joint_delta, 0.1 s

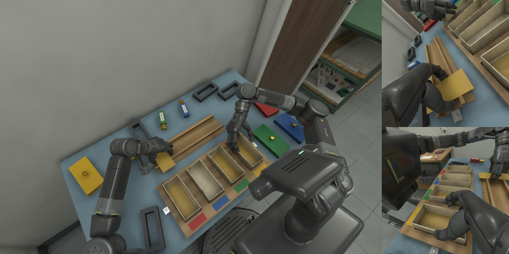R joints 92 51 -67 99 138 -95 -20, 381 -167 876, -67 0 -74, 0 100 0, 72, tips 15 4 124, 24 90 125, 6 90 125, -10 41 66, -21 39 59. L joints 100 44 -74 88 113 -76 -48, 553 144 832, 0 -1 -100, -1 100 -1, 60, tips 15 -10 124, 24 -84 125, 6 -85 126, -10 -40 64, -21 -39 58. Torso joints 124. Base. Camera 206 227 1586, 45 -31 -84, -58 -81 -1

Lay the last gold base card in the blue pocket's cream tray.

R510508506493498499509504t500497500i500502500m500503500r500500500l500500499 L511498507497505487507496t500498500i500501500m500501500r500500500l500500501 B500500500
